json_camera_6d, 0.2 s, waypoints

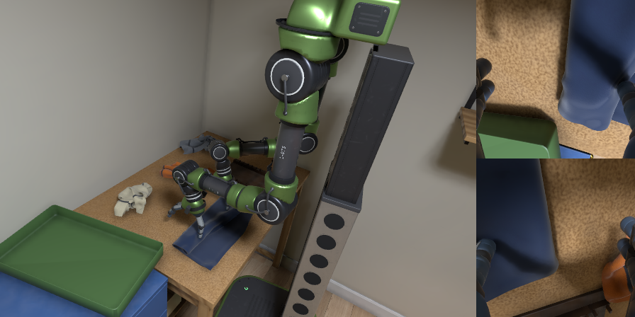R -103 167 1369, -36 71 60, -79 -58 20, 124, tips 0 -71 146, 12 70 147, -12 70 147. L -200 249 1213, -35 72 60, 79 57 -21, 125, tips 0 72 145, 12 -69 146, -12 -70 146. Base. Camera 939, 13 -84 -52
{"right": {"position": [-0.103, 0.167, 1.369], "rotation": [-0.495, 0.403, -0.770, -0.789, -0.579, 0.204], "gripper": 0.124, "thumb": [0.000, -0.071, 0.146], "index": [0.012, 0.070, 0.147], "middle": [-0.012, 0.070, 0.147]}, "left": {"position": [-0.200, 0.249, 1.213], "rotation": [0.494, -0.404, 0.770, 0.794, 0.570, -0.210], "gripper": 0.125, "thumb": [0.000, 0.072, 0.145], "index": [0.012, -0.069, 0.146], "middle": [-0.012, -0.070, 0.146]}, "base": [0.000, 0.000, 0.000]}

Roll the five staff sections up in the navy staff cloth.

{"right": {"position": [-0.104, 0.169, 1.371], "rotation": [-0.494, 0.404, -0.770, -0.789, -0.580, 0.202], "gripper": 0.124, "thumb": [0.000, -0.070, 0.146], "index": [0.012, 0.070, 0.147], "middle": [-0.012, 0.070, 0.147]}, "left": {"position": [-0.201, 0.254, 1.216], "rotation": [0.495, -0.405, 0.769, 0.791, 0.576, -0.206], "gripper": 0.123, "thumb": [0.000, 0.070, 0.146], "index": [0.012, -0.070, 0.146], "middle": [-0.012, -0.070, 0.146]}, "base": [0.000, 0.000, 0.000]}
